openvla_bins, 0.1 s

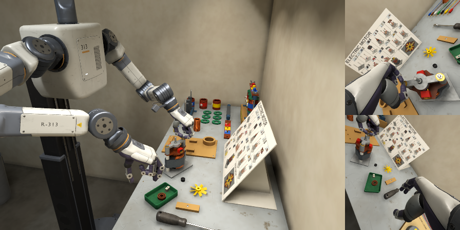R -88 186 710, -2 93 37, 96 -9 26, 54, tips 15 12 124, 24 82 126, 6 81 126, -10 40 66, -21 39 59. L 52 104 1055, 3 89 45, -89 -18 42, 0, tips 18 -35 107, 18 -57 108, 6 -43 72, -10 -40 64, -22 -39 58. Base. Camera 644, -1 -92 -39

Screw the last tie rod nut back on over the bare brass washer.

128 128 128 128 128 128 144 128 128 128 128 128 128 128 128 128 128 128 128 128 128 128 127 128 129 127 92 112 1 128 130 127 128 127 128 128 128 128 128 128 128 128 128 128 128 128 128
